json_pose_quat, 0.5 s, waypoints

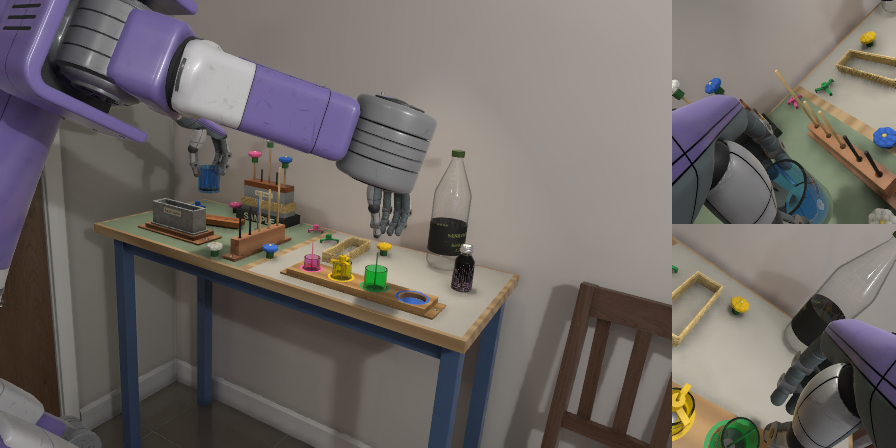R 581 -224 136, 0 0 -100, 99 10 0, 16, tips 15 32 124, 21 62 125, 4 62 125, -13 63 122. L 491 195 189, 0 0 -100, -99 12 0, 44, tips 15 -17 124, 21 -76 126, 3 -76 126, -13 -70 122. Base. Camera -234 -768 418, 75 60 -27, 64 -76 7
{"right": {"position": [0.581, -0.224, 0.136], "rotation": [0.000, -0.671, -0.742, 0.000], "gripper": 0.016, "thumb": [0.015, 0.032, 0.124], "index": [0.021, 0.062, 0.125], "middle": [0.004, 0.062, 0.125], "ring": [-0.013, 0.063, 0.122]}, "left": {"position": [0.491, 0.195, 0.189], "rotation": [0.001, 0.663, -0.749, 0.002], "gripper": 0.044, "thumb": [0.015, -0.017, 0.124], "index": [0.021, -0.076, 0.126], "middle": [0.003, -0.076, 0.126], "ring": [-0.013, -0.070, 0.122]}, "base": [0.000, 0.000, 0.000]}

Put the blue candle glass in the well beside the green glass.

{"right": {"position": [0.580, -0.224, 0.136], "thumb": [0.015, 0.031, 0.124], "ring": [-0.012, 0.062, 0.122]}, "left": {"gripper": 0.029, "thumb": [0.016, -0.033, 0.122], "index": [0.020, -0.066, 0.124], "middle": [0.004, -0.070, 0.124]}, "base": [0.008, -0.015, -0.071]}
